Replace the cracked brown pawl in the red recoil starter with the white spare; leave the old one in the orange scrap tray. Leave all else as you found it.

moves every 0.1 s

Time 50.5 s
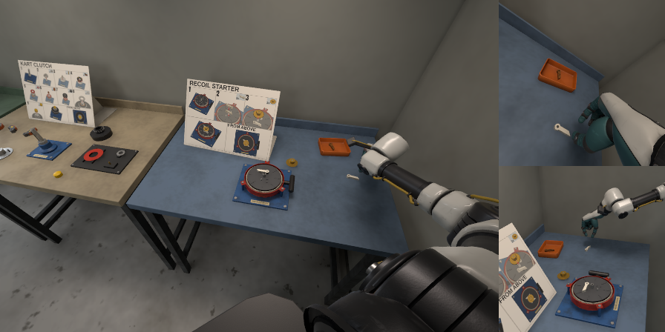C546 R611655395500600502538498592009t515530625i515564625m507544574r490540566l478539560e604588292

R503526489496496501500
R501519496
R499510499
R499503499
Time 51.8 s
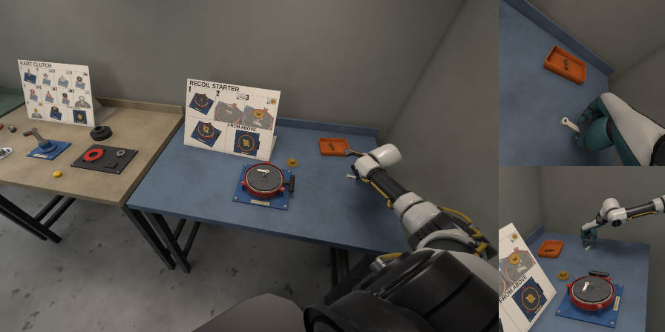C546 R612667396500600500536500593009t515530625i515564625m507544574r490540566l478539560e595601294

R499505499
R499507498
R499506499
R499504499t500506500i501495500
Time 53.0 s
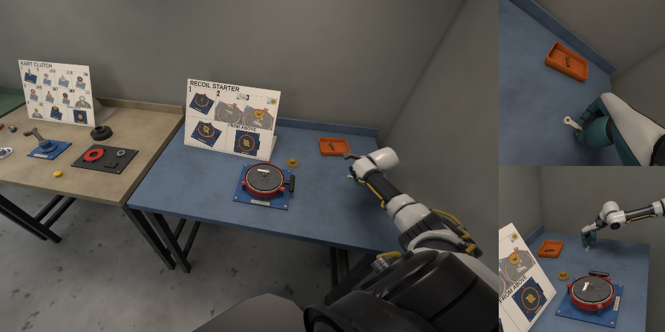C546 R612670397500600500536500593000t515535625i516556625m507544573r490540565l479539559e592604296

Rm500500497l501501497
R499500499m500500497r500500497l501500497
R499499499m500500497r500500497
R499496499m500500497r500500497l500500498
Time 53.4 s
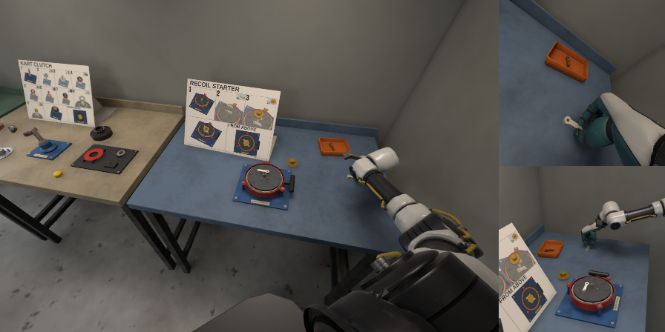C546 R612670397500600500536500593000t515536625i516556625m507544569r490540561l479539555e592603295

R499493499m500500497r500500497l500500498
R499486499
R498477498501499500500m500500497r500501497l500501498
R492467500504499498500
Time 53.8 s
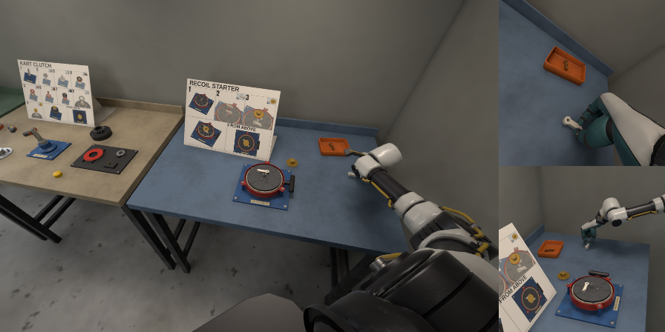C546 R612664396500600501535499594000t515537624i516556625m507544566r491541558l479540553e595600294

R482460502510498495500m500500497l500501498
R470460505516498492500
R461466505521497491500m500501498r499501499l500501499
R455474506524497492500
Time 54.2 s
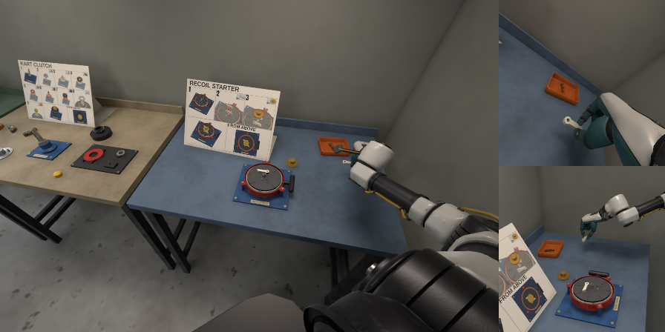C546 R601650400511597524531474591000t515537624i516556625m507545564r490542557l478541551e603594288

R448479505525496493500
R442483503523496495500r500502499
R436485501520496497500
R433488497514496501500
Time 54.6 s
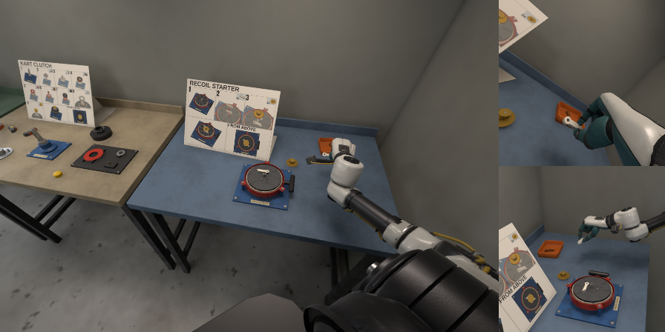C546 R578643402515585551524447581000t515537624i516556625m507545563r490543556l478542551e595608282

R432491493507495504500
R433493489499495505500
R434495485491495506500
R435497481484496506500
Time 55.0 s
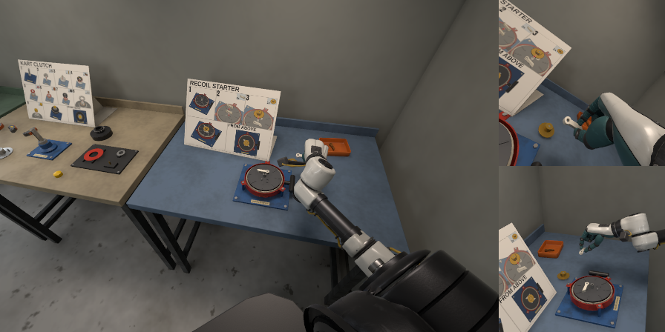C546 R552641397505587548523452585000t515537624i516556625m507545563r490543556l478542551e579622280

R437499478478496506500
R439502477474496505500
R445504478472496502500
R453508480474496500500
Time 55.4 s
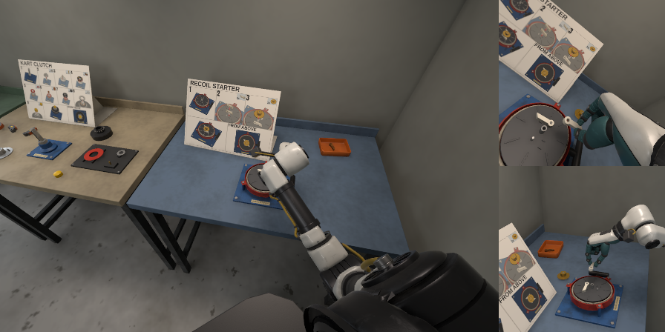C546 R529643387499599516520485597000t515537624i516556625m507545563r490543556l478542551e555630285

R462513483478496499500
R476516488485498499500
R489517493
R498513497498500500500
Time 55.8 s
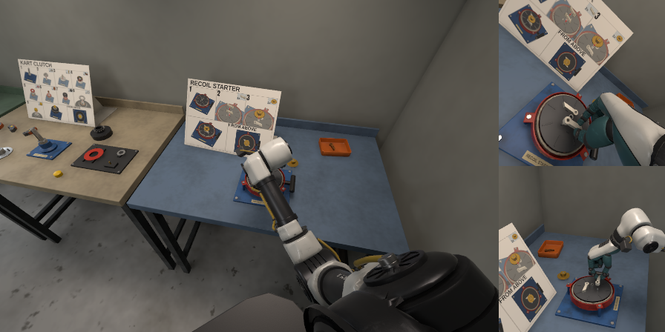C546 R521650383499600499518502598000t515537624i516556625m507545563r490543556l478542551e541630289

hold
hold
hold
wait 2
R500501499501503501500
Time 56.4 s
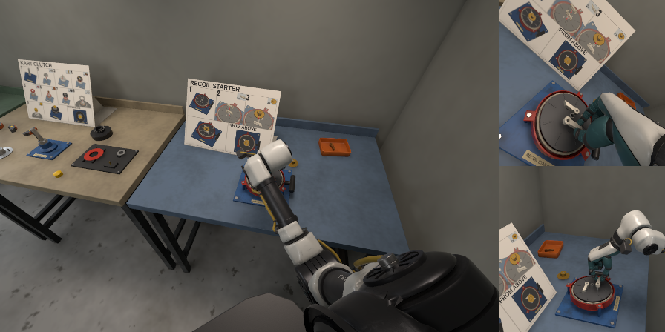C546 R521651383499600499517502598000t515537624i516556625m507545563r490543556l478542551e542630288

R500504498501505501500
R500505498501505501500
R500503498
R500502499
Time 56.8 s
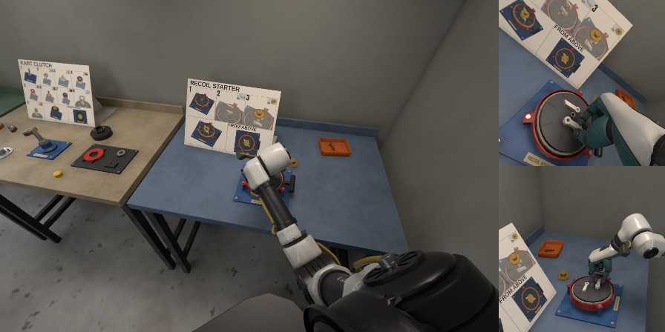C546 R521653382498600500523501597000t515537624i516556625m507545563r490543556l478542551e541631287

R500503499
R500503499
R499502499
R499500499
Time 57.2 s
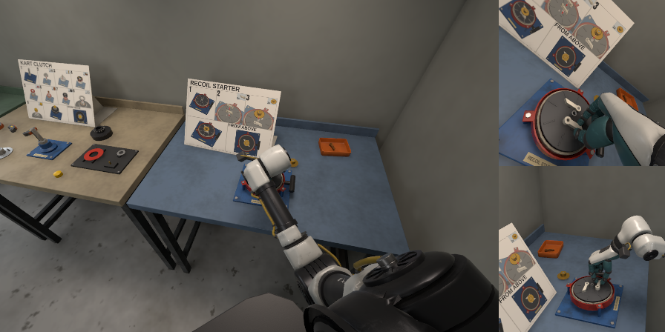C546 R521655382498600500523501597000t515537624i516556625m507545563r490543556l478542551e541631286

hold
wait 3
R500500499
R500501500500499500500
R499501500
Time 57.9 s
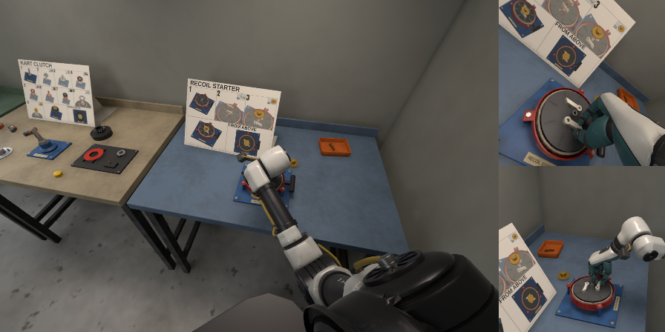C546 R521656383498600500522501598000t515537624i516556625m507545563r490543556l478542551e541631286

R499501499
hold
R499500498t503512496
R499498498
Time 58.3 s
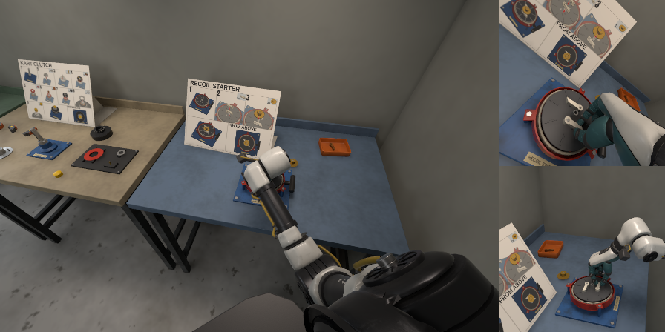C546 R521656382498600500522501598000t516537624i516556625m507545563r490543556l478542551e541631286

Rt502509497i501492497
Rt500503499i500497499
Rt499499500i500501500
Rt499497500i499503500
